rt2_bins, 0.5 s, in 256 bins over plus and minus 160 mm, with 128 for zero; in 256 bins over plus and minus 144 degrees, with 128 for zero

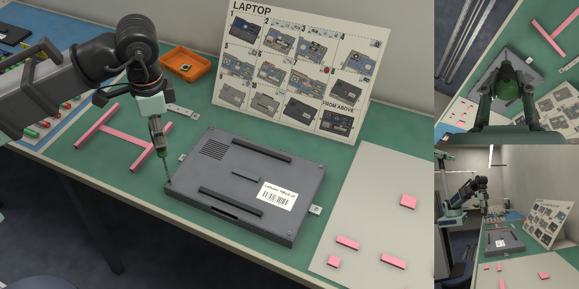R 397 -431 204, 0 0 -100, 76 65 0, 31. Base. Camera -59 -847 820, 58 35 -74, 46 -88 -6

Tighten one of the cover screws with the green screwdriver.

0 126 129 128 128 128 185 198 128 128 128
